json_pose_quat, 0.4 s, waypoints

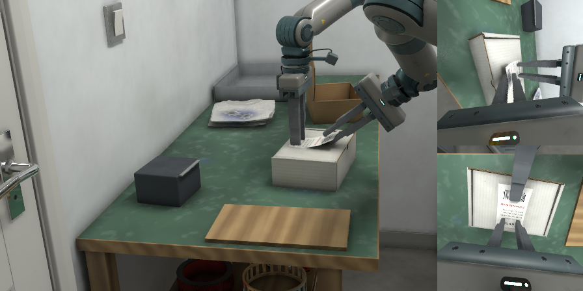R 666 -41 86, 0 0 -100, 16 99 0, 30. L 584 -28 97, 78 -12 -61, 61 -9 79, 12. Base. Camera 499 1318 543, 25 -91 -32, -97 -24 -7
{"right": {"position": [0.666, -0.041, 0.086], "rotation": [0.000, 0.079, 0.997, 0.000], "gripper": 0.030}, "left": {"position": [0.584, -0.028, 0.097], "rotation": [0.334, 0.682, 0.584, 0.285], "gripper": 0.012}, "base": [0.000, 0.000, 0.000]}

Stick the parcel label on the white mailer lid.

{"right": {"position": [0.666, -0.042, 0.079], "rotation": [-0.003, 0.079, 0.997, 0.000]}, "left": {"position": [0.555, -0.023, 0.114], "rotation": [0.334, 0.682, 0.585, 0.285]}}
